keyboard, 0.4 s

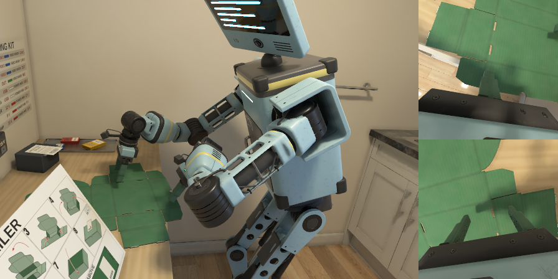R -297 549 1004, -25 96 -9, -36 0 93, 84. L -76 559 875, -53 83 -20, -37 -1 93, 0. Base. Camera 599, 3 36 93, 100 -9 0

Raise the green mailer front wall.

R> d22 f17 s26 i2 l5 L> d41 f29 w48
